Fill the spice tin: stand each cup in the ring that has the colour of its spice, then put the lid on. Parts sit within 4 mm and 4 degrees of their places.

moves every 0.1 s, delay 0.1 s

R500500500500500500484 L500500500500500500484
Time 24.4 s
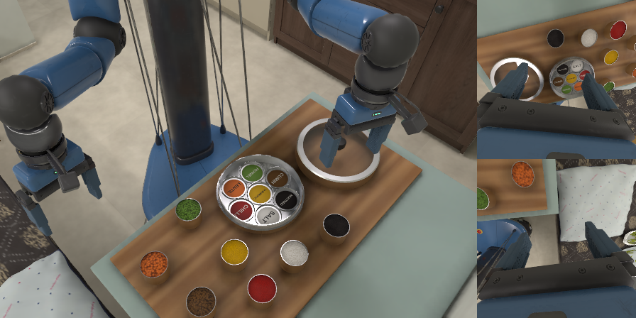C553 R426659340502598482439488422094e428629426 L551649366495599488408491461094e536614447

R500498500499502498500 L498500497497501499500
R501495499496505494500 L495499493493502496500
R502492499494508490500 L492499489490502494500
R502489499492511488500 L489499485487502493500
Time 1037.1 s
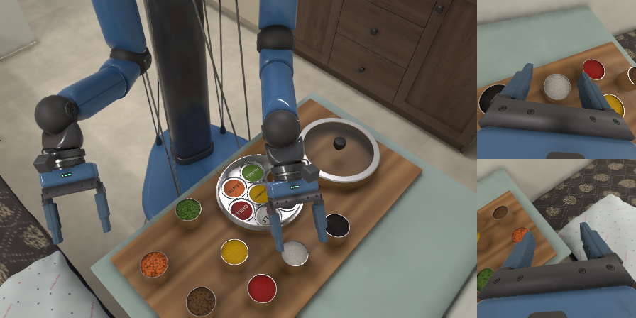C553 R427675336522559422404500472078e431666455 L531686337518558421403500478078e523659463

L500509495
L500506497500500500467
L501503499
L501502500
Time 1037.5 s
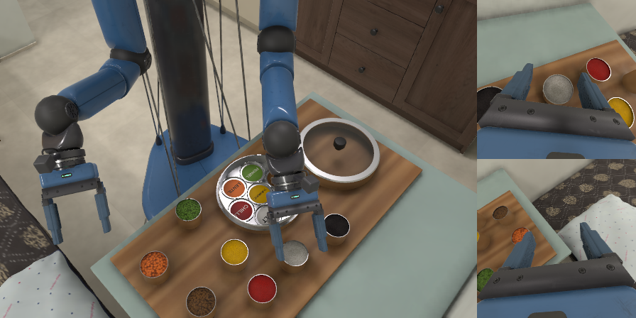C553 R427675336522559422404500472078e431666455 L532691335518558421403500478078e523659461

hold
hold
hold
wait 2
L499492500
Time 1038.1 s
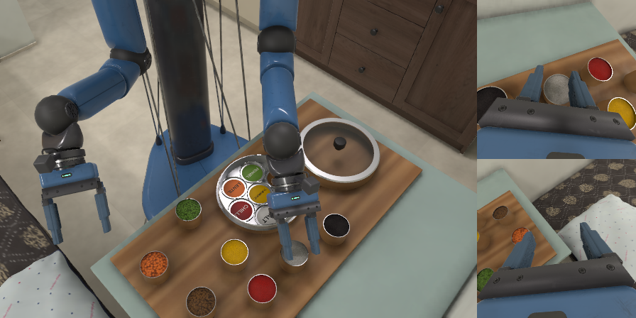C553 R427675336522559422404500472078e431666455 L532691335518558421403500478045e523659461

L499484501500500500533
L499478504
L499478508
L499489508
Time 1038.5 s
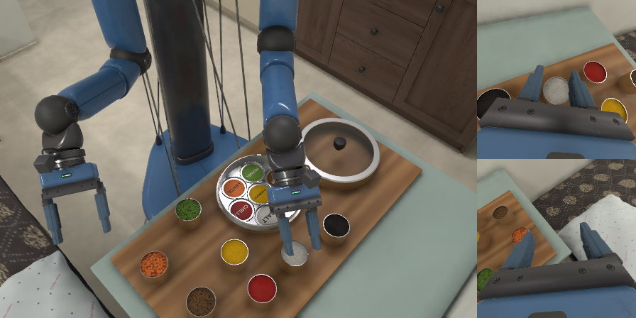C553 R427675336522559422404500472078e431666455 L532685335518558421403500478049e523659461

L499501506
L499504503
hold
hold
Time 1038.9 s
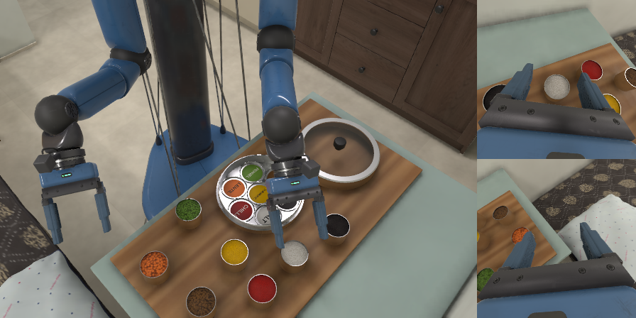C553 R427675336522559422404500472078e431666455 L531683338518558421403500478078e523660464

hold
L501506498
L502513495
L502514493
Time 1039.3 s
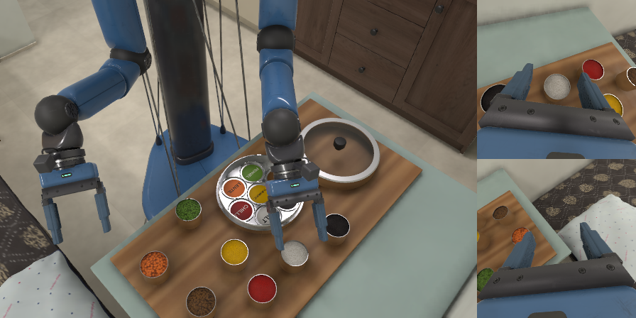C553 R427675336522559422404500472078e431666455 L531685337518558421403500478078e523660463

L501512494
L500509496
L500506498499500500467
L500503499
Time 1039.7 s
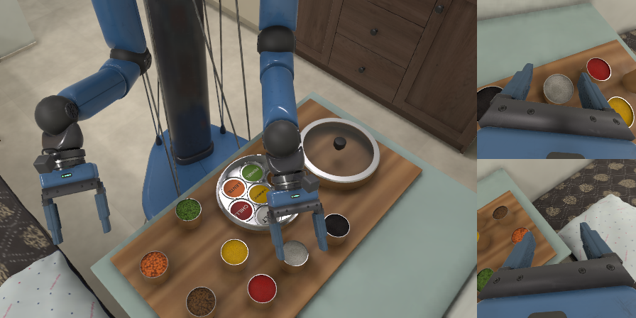C553 R427675336522559422404500472078e431666455 L532690335518558420403500478078e523659462

L501502500
hold
L500500499
hold
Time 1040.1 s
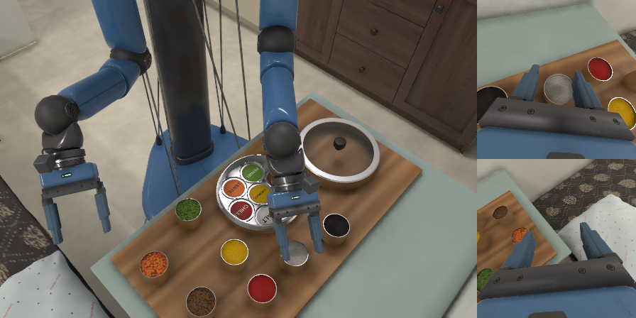C553 R427675336522559422404500472078e431666455 L532691335519557420403500478051e523659461

hold
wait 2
L500492501
L500484502500500500533
L499478504
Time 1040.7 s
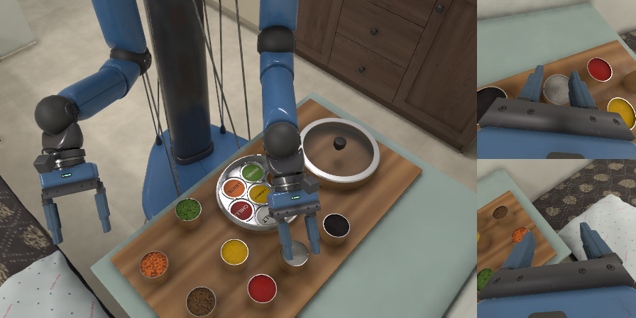C553 R427675336522559422404500472078e431666455 L532690335519557420403500478045e523659461

L498478507
L498489508
L499501506
L499504503
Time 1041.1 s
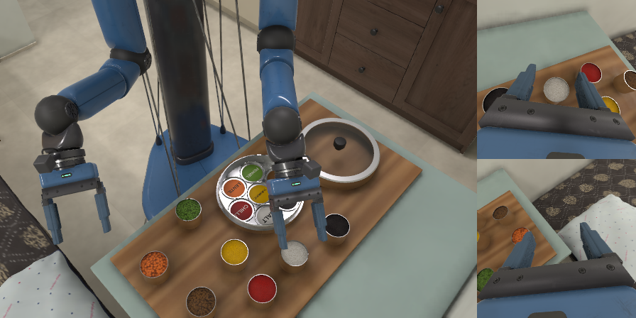C553 R427675336522559422404500472078e431666455 L531682337518557420403500478076e523660463

L500502501
hold
hold
L500506498
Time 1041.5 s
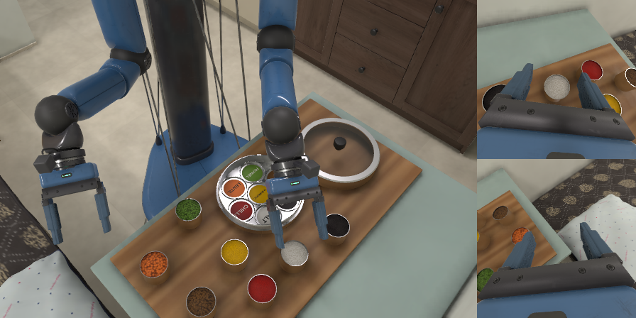C553 R427675336522559422404500472078e431666455 L531683338518557420403500478078e523660464

L501513495
L501514493
L501512494
L501509496
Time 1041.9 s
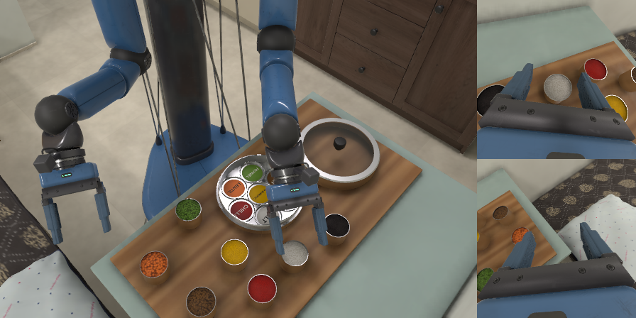C553 R427675336522559422404500472078e431666455 L532688336519557420403500478078e523659463

L501506497500500500467
L500503498
hold
L500500500
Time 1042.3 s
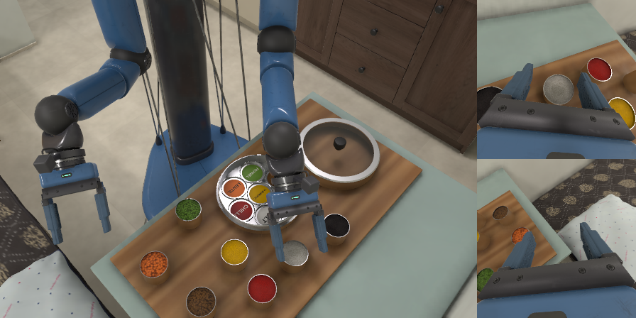C553 R427675336522559422404500472078e431666455 L532691334519557420403500478078e523659461

hold
hold
hold
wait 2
L500493500
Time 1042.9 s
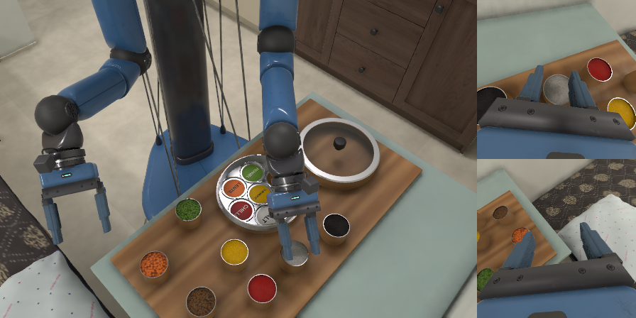C553 R427675336522559422404500472078e431666455 L532691334519557420403500478045e523659461

L500484501500500500533
L499478504
L498478508
L498489508
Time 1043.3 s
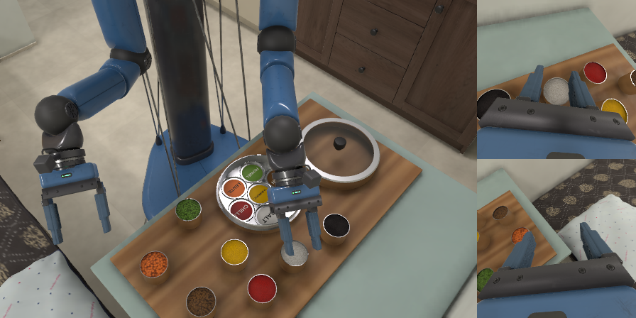C553 R427675336522559422404500472078e431666455 L532685335519557420403500478045e523659462

L499501506
L500505503
L500502501
hold
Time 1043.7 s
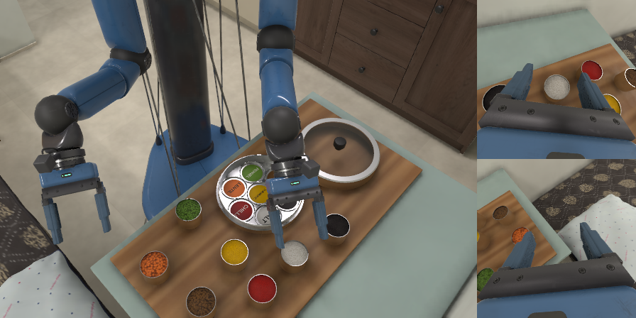C553 R427675336522559422404500472078e431666455 L531683338518557420403500478078e523660464

hold
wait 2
L501506497
L501513495
L501514494
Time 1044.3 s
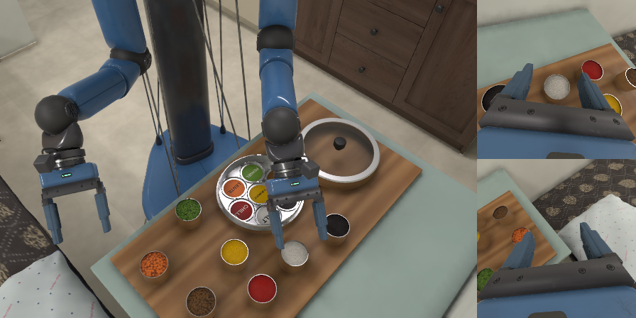C553 R427675336522559422404500472078e431666455 L531685337519557420403500478078e523660464

L501512494
L501509496
L500506498500500500467
L500503499
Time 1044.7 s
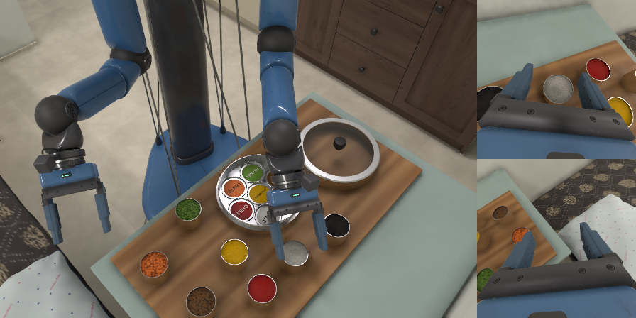C553 R427675336522559422404500472078e431666455 L532690335519557420403500478078e523659462

L500501499
hold
L500500500
hold
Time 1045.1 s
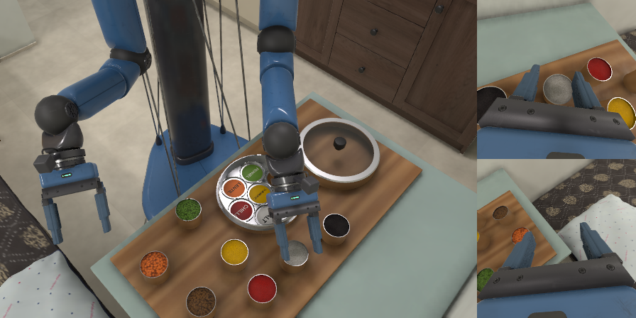C553 R427675336522559422404500472078e431666455 L532691335519557420403500478050e523659461

hold
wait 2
L500492500
L500484501500501500533
L499478504
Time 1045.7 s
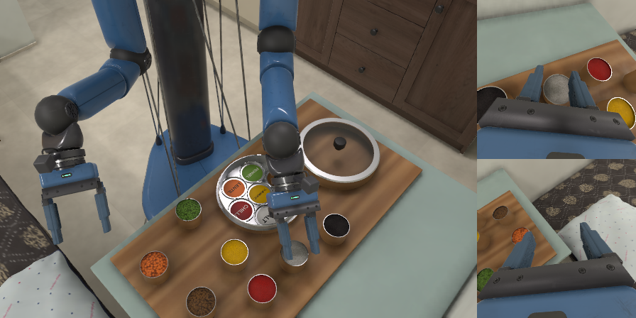C553 R427675336522559422404500472078e431666455 L532690335519557420403500478045e523659461

L499479508
L499489508
L499501506
L499504503
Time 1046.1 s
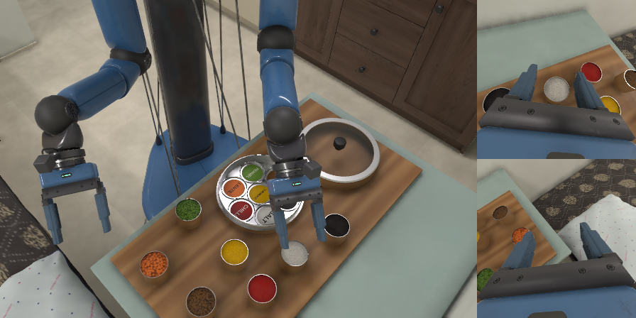C553 R427675336522559422404500472078e431666455 L532682337518557420402500478072e523660463

hold
hold
L500507498
L501513495
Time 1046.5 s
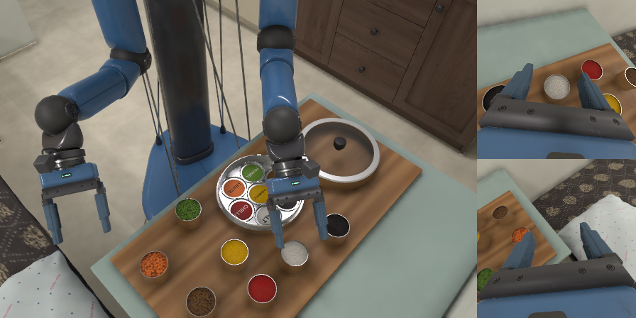C553 R427675336522559422404500472078e431666455 L531683338518557420402500478078e523660464

L501513493
L501512494
L501509496
L501506497500500500467
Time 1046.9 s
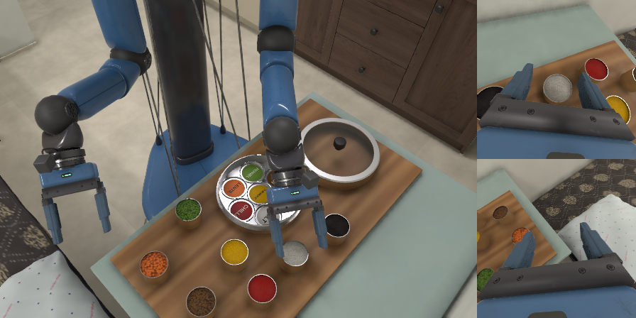C553 R427675336522559422404500472078e431666455 L532689335518558420402500478078e523659462

L500503499
L500502500
hold
hold
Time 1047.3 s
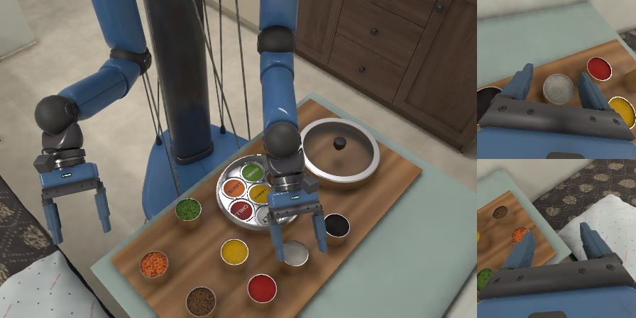C553 R427675336522559422404500472078e431666455 L532691335518558420402500478071e523659461

hold
hold
hold
hold
L500492500
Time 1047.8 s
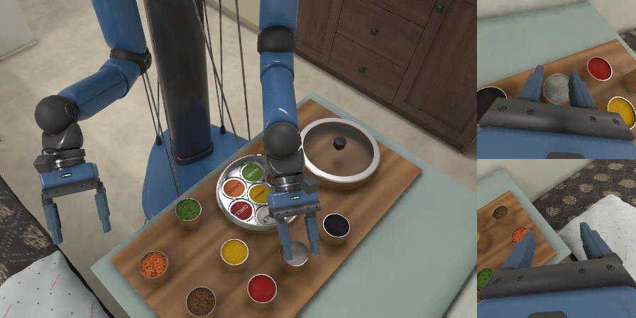C553 R427675336522559422404500472078e431666455 L532691335518558420402500478045e523659461

L500484501500500500533
L499478504
L499478507
L499489508
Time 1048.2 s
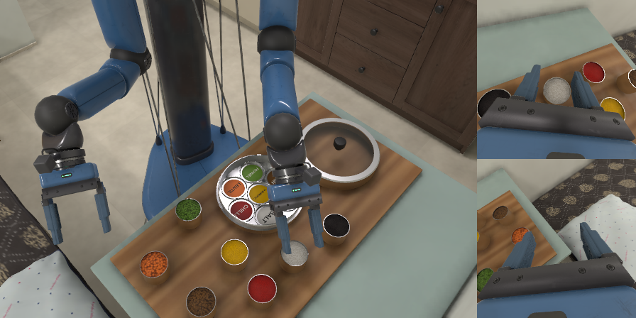C553 R427675336522559422404500472078e431666455 L532684336518557420402500478062e523659462

L499501506
L499505503
hold
hold
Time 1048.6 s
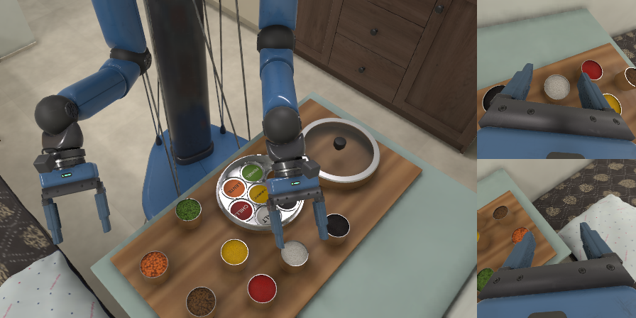C553 R427675336522559422404500472078e431666455 L531683338518558420402500478078e523660464

hold
L501506498
L501512495
L501513494
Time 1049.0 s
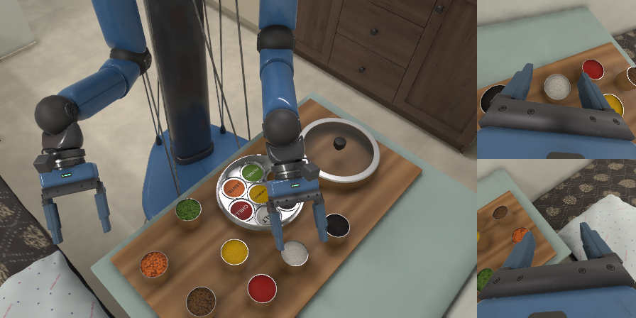C553 R427675336522559422404500472078e431666455 L531685337518558420402500478078e523660464

L501512494
L501509496
L501506498500500501467
L500504499
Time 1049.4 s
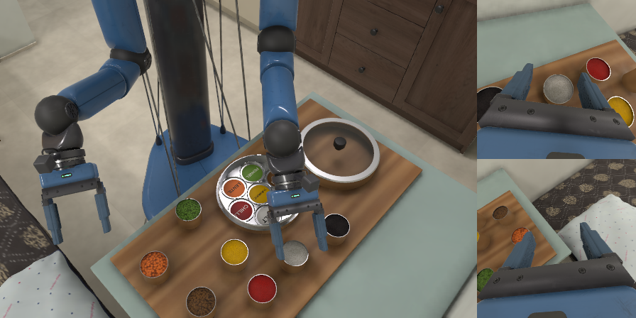C553 R427675336522559422404500472078e431666455 L532690335518558420402500478078e523659462

L500502499
hold
hold
hold
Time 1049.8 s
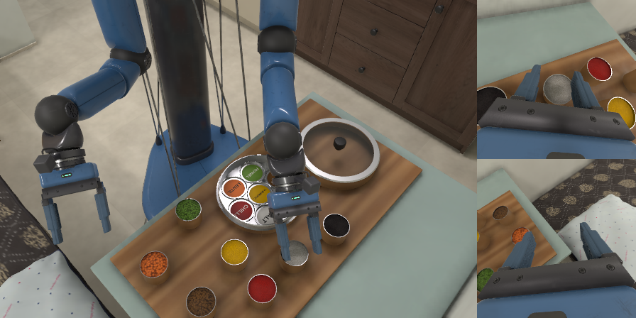C553 R427675336522559422404500472078e431666455 L532691334517558420402500478047e523659461

hold
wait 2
L500492500
L500484501500500500533
L499478504
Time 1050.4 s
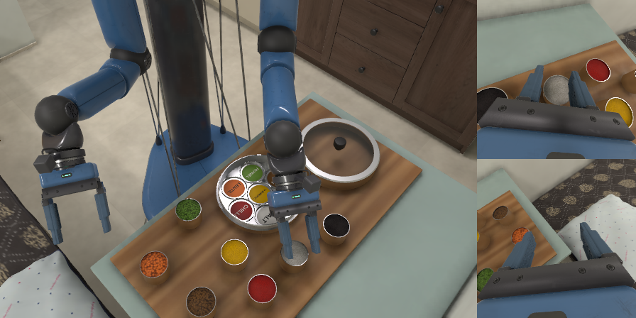C553 R427675336522559422404500472078e431666455 L532689334517558420402500478045e523659461

L498478508
L498489508
L499501506
L500505503
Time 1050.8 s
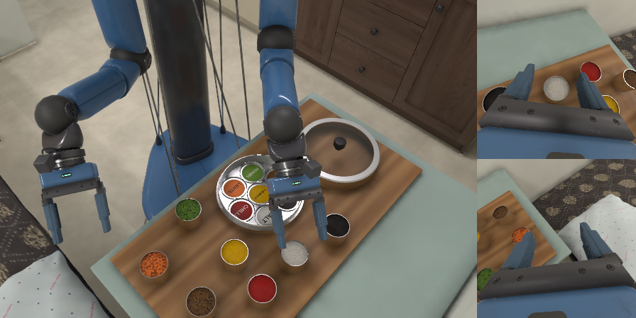C553 R427675336522559422404500472078e431666455 L531683337517558420402500478078e523659463

L500502501
hold
hold
L500506497
L500513494
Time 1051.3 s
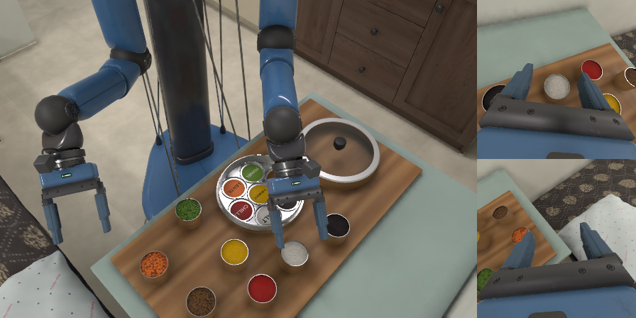C553 R427675336522559422404500472078e431666455 L531683338517558420402500478078e523660464

L501514494
L501512495
L501509496
L501506497500500499467
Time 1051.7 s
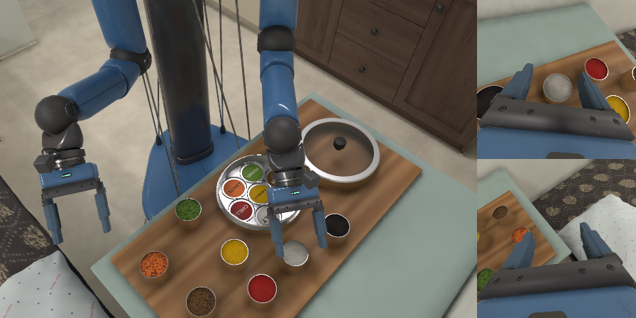C553 R427675336522559422404500472078e431666455 L532689335517558420402500478078e523659462

L501503499
L500502499
hold
hold
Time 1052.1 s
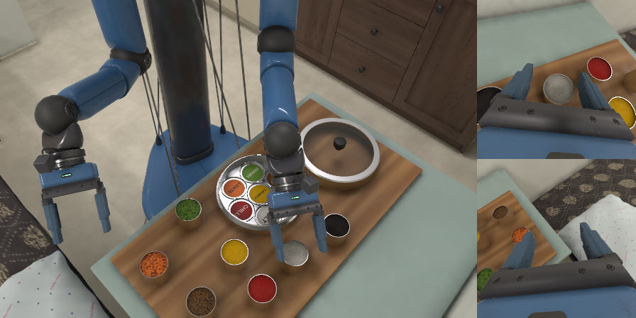C553 R427675336522559422404500472078e431666455 L532691335518558420402501478073e523659461

hold
hold
hold
hold
L500492501
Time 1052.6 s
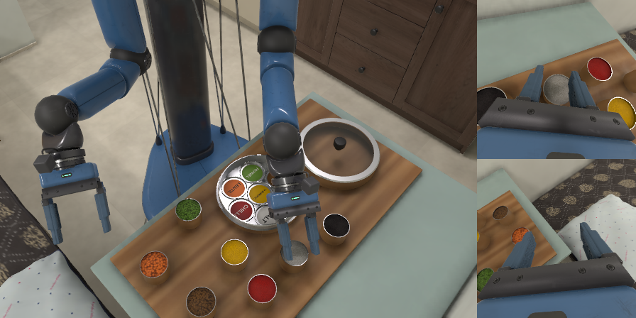C553 R427675336522559422404500472078e431666455 L532691334518558420402500478045e523659461

L499484502500500500533
L499478504
L499478507
L499489508
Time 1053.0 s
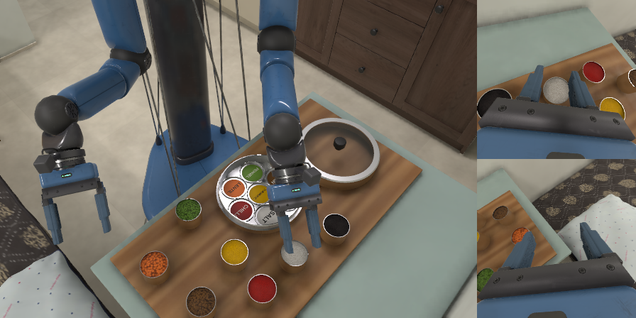C553 R427675336522559422404500472078e431666455 L532684336518558420402500478045e523659462

L499501506
L500504503
L500502501
hold
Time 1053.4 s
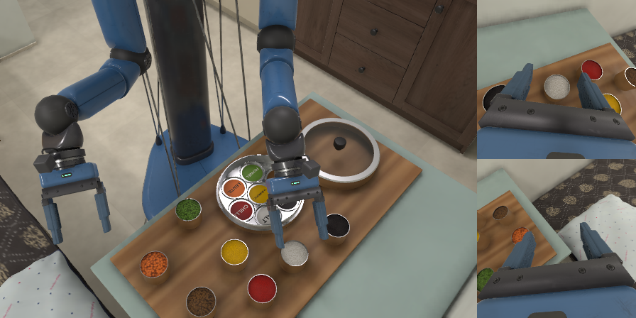C553 R427675336522559422404500472078e431666455 L531683338518558420402500478078e523660464

hold
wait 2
L500506497
L501513495
L501514494
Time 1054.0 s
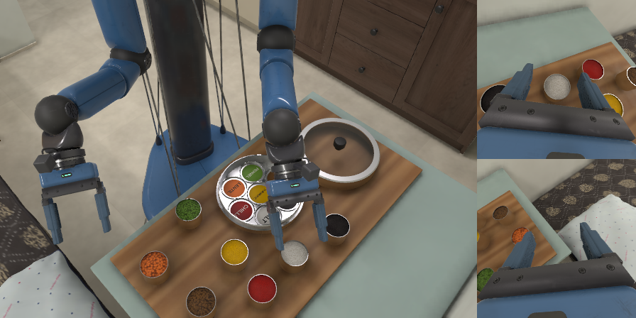C553 R427675336522559422404500472078e431666455 L531685337518558420402500478078e523660464

L501512494
L501509496
L501506497500500501467
hold
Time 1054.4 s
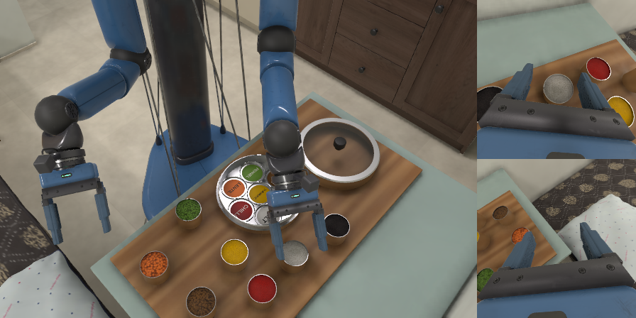C553 R427675336522559422404500472078e431666455 L532690335518558420402500478078e523659462

L500501499
L500501500
hold
hold
